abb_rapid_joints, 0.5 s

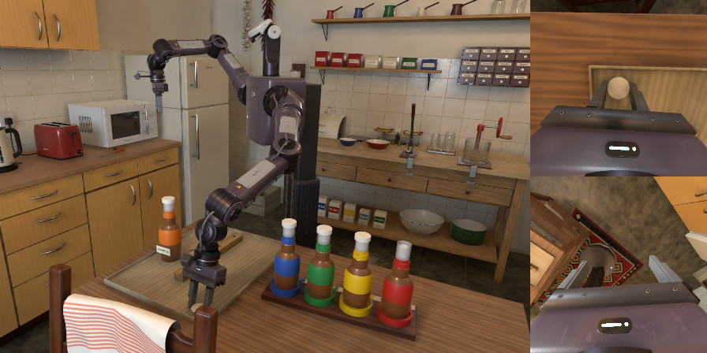R joints -25 142 29 93 -79 45 123, 488 -337 424, 0 0 -100, 0 -100 0, 110. L joints 35 59 -33 40 -57 -20 -94, 483 655 22, 21 16 -97, 61 -79 1, 39. Torso joints 776. Base. Camera 613 1502 646, -33 -90 -29, -94 33 3
T_ROB_R: MoveAbsJ [-25.4,142.2,29.4,92.8,-78.7,45.1,123.0], vmax, fine, tool0;
T_ROB_R: g_MoveTo 110.0;
T_ROB_L: MoveAbsJ [34.5,59.0,-32.6,39.8,-57.4,-19.6,-93.5], vmax, fine, tool0;
T_ROB_L: g_MoveTo 38.9;
Set_torso [775.5];
Set_base [0.0,0.0,0.0];

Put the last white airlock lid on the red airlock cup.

T_ROB_R: MoveAbsJ [-25.3,142.2,29.4,92.9,-78.7,45.0,123.0], vmax, fine, tool0;
T_ROB_L: MoveAbsJ [31.2,64.8,-30.1,48.3,-61.8,-19.0,-88.0], vmax, fine, tool0;
T_ROB_L: g_MoveTo 30.4;
Set_base [0.0,-0.1,0.0];
